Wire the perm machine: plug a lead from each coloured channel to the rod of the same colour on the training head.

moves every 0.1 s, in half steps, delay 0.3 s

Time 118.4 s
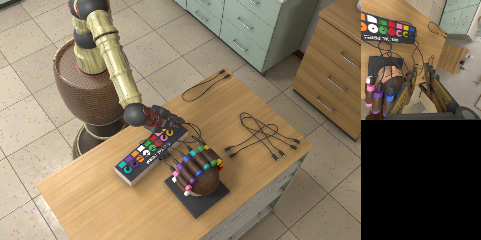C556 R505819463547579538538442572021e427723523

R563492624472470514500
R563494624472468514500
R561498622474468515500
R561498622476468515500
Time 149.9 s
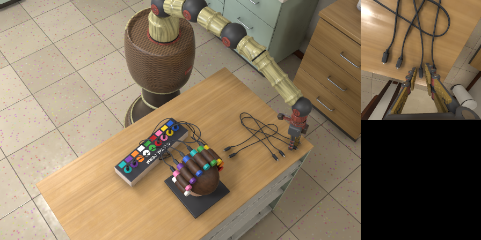C556 R641891480511599494551500586023e562788555

hold
hold
hold
hold
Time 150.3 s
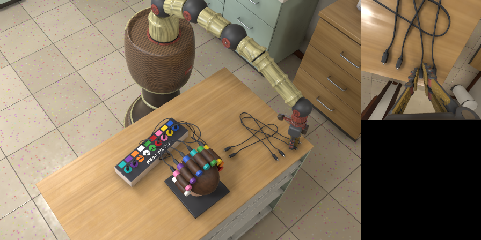C556 R641892480510599494551500586012e562789555

R497468505500502498500
R491438504
R473406505501508494500
R449398512504512489500
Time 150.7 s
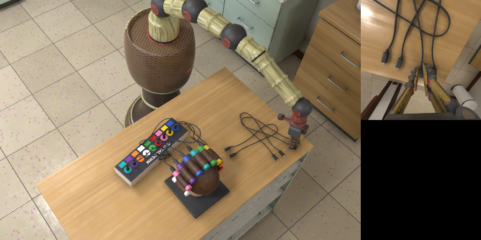C556 R641891480510599494551500586012e562789555

R433392513505516485500
R422390516507520484500
R416394517509524482500
R411396516510526480500
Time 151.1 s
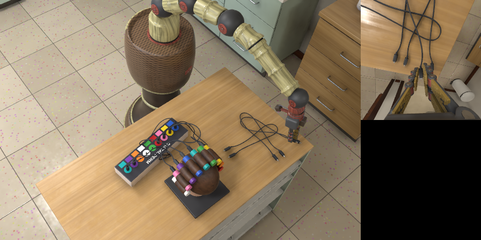C556 R635874481516598493557496582012e556772557

R409396516512526477500
R407396516514528477500
R408394518516528476500
R410392518519528474500
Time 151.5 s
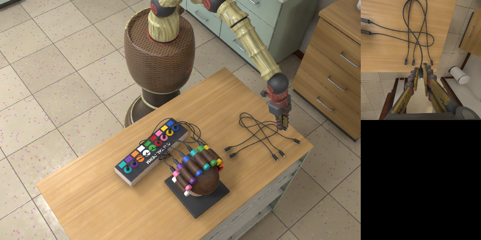C556 R618853484529595494568484571012e539747564

R413390515521528473500
R417388512521530473500
R425384511523528473500
R431380510523528473500
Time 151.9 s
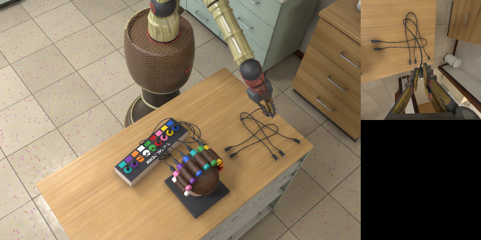C556 R602834487543590496575467556012e521730573

R436374509525526473500
R444370507527524472500
R453366501527522474500
R463364497527522474500
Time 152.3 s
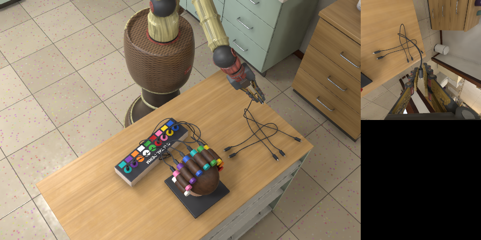C556 R586812489559581497576445534012e506719582

R471362496528520476500
R478358494528518476500
R484354491526516477500
R488356490524514479500
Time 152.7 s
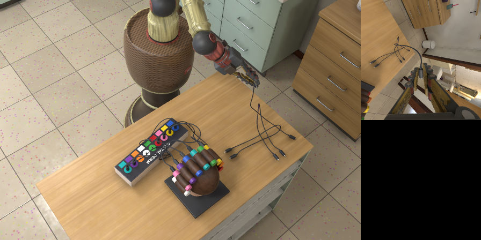C556 R576786490573569499568428510012e497713588

R490358490523512481500
R492358491521510482500
R495380493515506485500
R495412495510504490500
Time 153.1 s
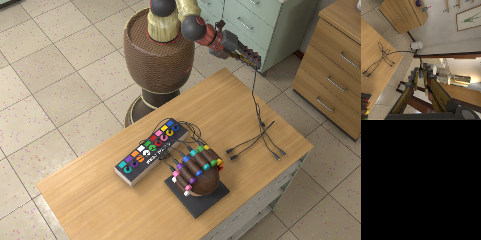C556 R572754487583556502555418486012e494711589

R498450498
R498476502
hold
hold
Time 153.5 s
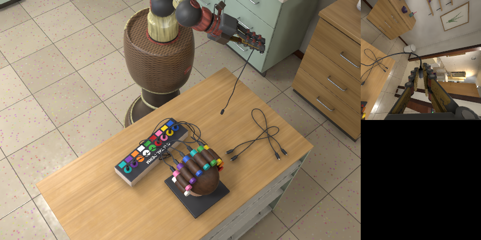C556 R571734485587549503548416476012e492710587

hold
hold
R501496504
R503498505
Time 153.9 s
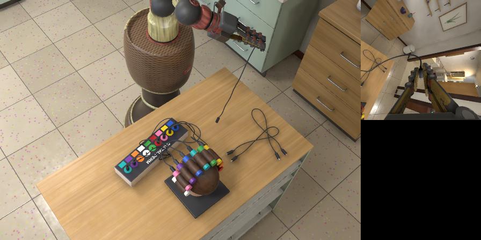C556 R571732485588548503547415475012e492710587

R504498507
hold
hold
hold
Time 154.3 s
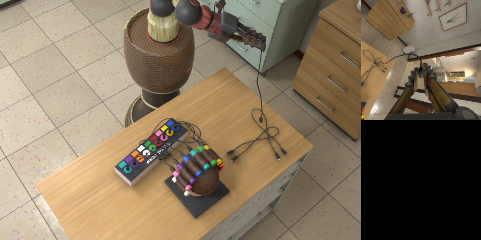C556 R571732485588548503547415475012e492710586

hold
hold
hold
hold
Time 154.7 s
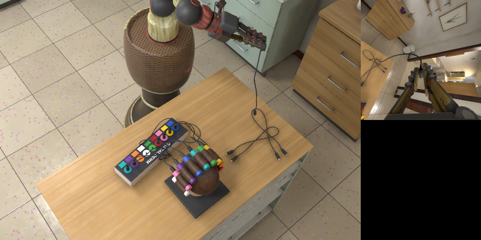C556 R571732486588548503547415475012e492710587

hold
hold
hold
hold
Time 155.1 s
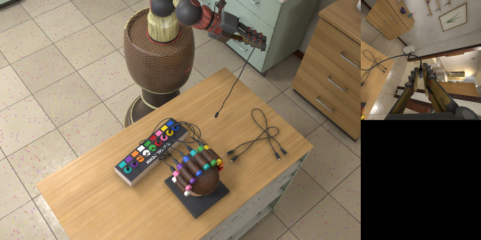C556 R571732486588548503547415475012e492710587

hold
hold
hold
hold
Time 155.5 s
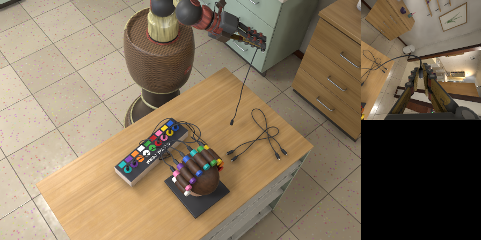C556 R571732486588548503547415475012e492710587

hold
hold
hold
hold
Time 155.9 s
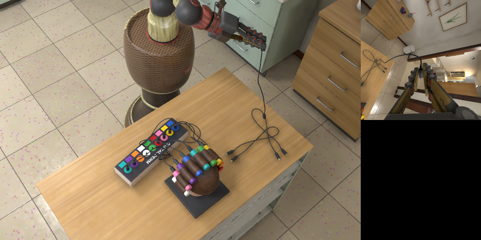C556 R571732486588548503547415475012e492710587

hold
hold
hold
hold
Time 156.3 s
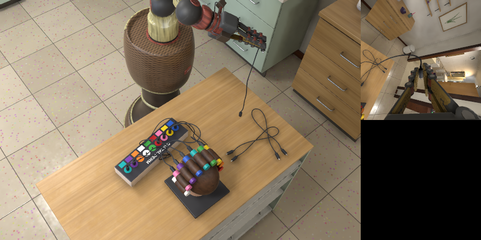C556 R571732486588548503547415475012e492710587

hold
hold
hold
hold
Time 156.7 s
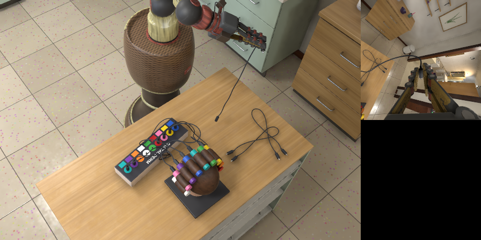C556 R571732486588548503547415475012e492710587

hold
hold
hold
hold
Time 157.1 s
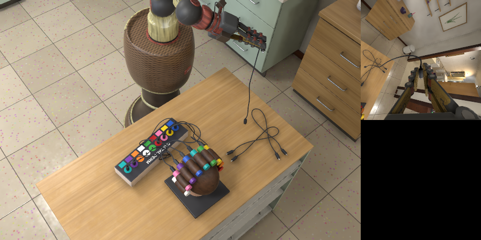C556 R571732486588548503547415475012e492710587

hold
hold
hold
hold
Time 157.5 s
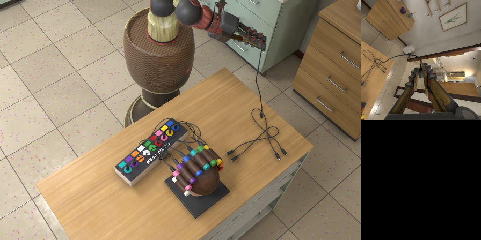C556 R571732486588548503547415475012e492710587

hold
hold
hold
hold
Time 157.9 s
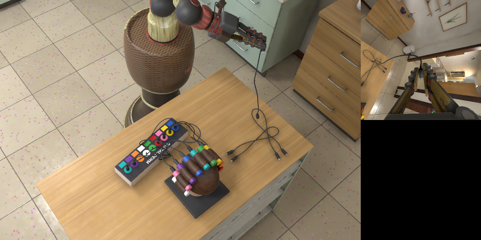C556 R571732486588548503547415475012e492710587

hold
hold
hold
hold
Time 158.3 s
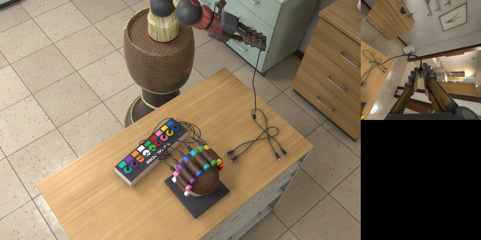C556 R571732486588548503547415475012e492710587

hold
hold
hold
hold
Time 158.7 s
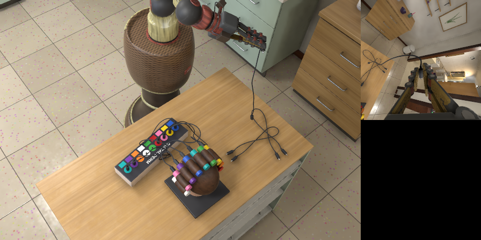C556 R571732486588548503547415475012e492710587

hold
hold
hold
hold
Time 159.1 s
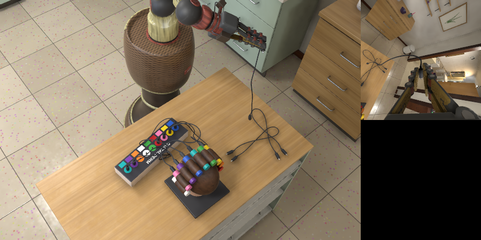C556 R571732486588548503547415475012e492710587

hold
R490524502
R480556500502502500500
R457594500504502499500
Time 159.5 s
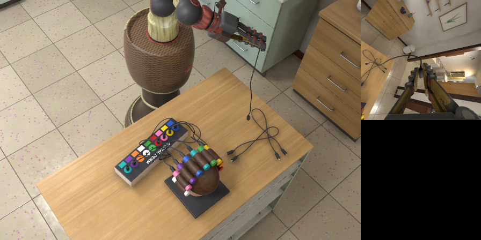C556 R571732486588548503547415475012e492710587

R437608502508504500500
R409606504515508501500
R387586508519510502500
R372568511523512504500
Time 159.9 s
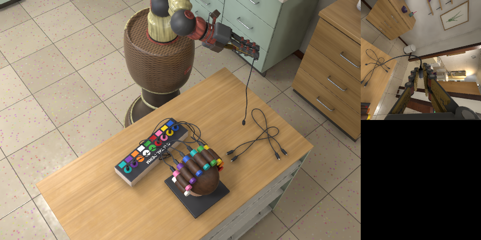C556 R566746485588547503546415473012e491710587

R368558512527514503500
R366554512531516504500
R367556510533516504500
R371564507535518501500
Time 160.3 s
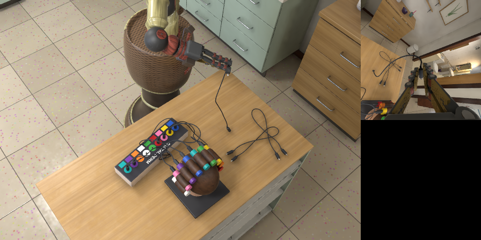C556 R543763486588547502543420458012e485711588

R376574502535520499500
R384586499536524495500
R393592493535526491500
R402602489534528487500
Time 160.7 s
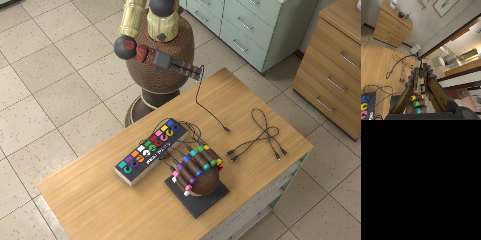C556 R516776487588547501536433436012e477713586

R407608486534528485500
R415616484533530483500
R423618481531530484500
R431622479531528482500
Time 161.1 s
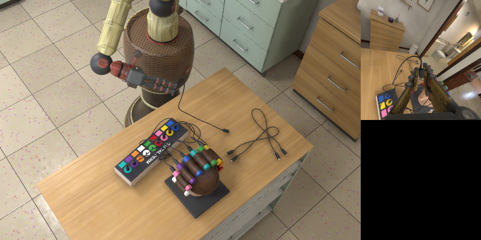C556 R495796485592540495518448416012e466720578

R435624478531526480500
R438626478528526478500
R440628475526524478500
R446630474524522479500
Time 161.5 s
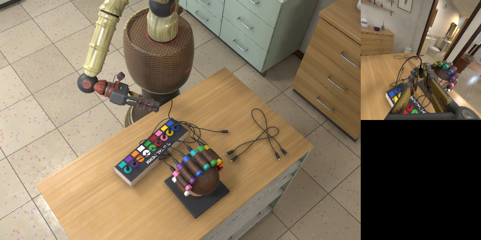C556 R481817482594531486498465406012e453733566

R456632472523520481500
R484632471521516482500
R514622469517514484500
R536592477511510492500
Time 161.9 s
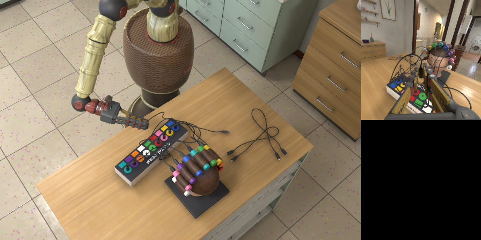C556 R467847476595518476477488403012e440753555

R540554484
R527520495500502502500
R510504500
Re491504485
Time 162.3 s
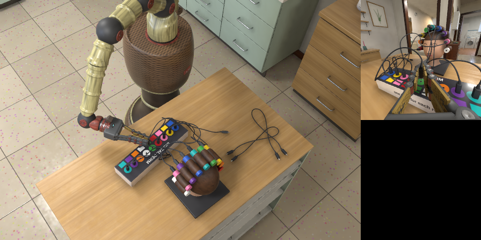C556 R469868470595512470470501405012e435775545

hold
hold
hold
hold
